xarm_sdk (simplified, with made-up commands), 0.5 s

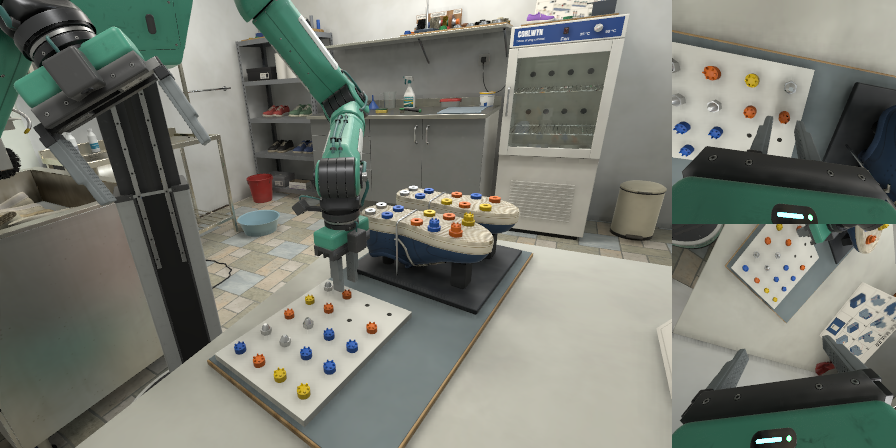R 517 12 365, 31 36 -88, 14 90 42, 110. L 407 296 64, 0 0 -100, -37 93 0, 32. Base. Camera 952 9 439, -82 42 -38, 48 88 -7
right.set_servo_cartesian([517.1, 12.3, 365.3, 154.7, 12.9, 164.8])
right.set_gripper_position(850)
left.set_servo_cartesian([407.3, 296.1, 64.2, 179.8, -0.2, -158.6])
left.set_gripper_position(250)
base.move(0.0, 0.0, 0.0)

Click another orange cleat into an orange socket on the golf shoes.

right.set_servo_cartesian([517.0, 12.1, 365.2, 154.7, 12.9, 164.8])
left.set_servo_cartesian([406.9, 296.1, 39.8, 180.0, 0.1, -158.6])
base.move(-0.1, 0.1, 0.0)
